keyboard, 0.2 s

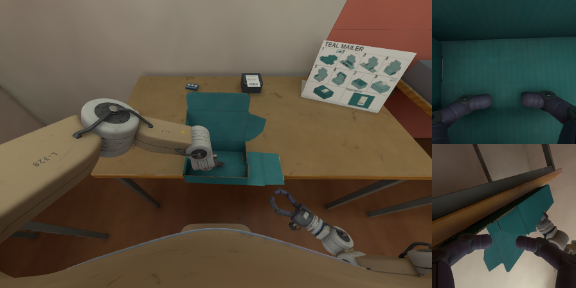R 221 616 189, -74 6 67, -63 -42 -66, 29, tips 0 -23 130, 0 22 131. L -35 634 327, 3 92 38, 100 -1 -4, 34, tips 0 28 126, 0 -22 126. Base. Head 0 55. Camera 633, 0 82 57, 100 0 0

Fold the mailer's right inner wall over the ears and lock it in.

R> f15 w2 x1 L> z9
